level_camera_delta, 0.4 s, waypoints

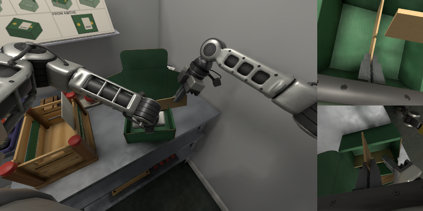R 74 331 360, -43 90 -4, 11 0 -99, 2. L -39 432 302, -4 90 42, 99 0 10, 2. Base. Head 13 46. Camera 497, 0 72 70, 100 0 0

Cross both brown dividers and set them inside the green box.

R451525496498500517498 L500510499500500500498 B500500500
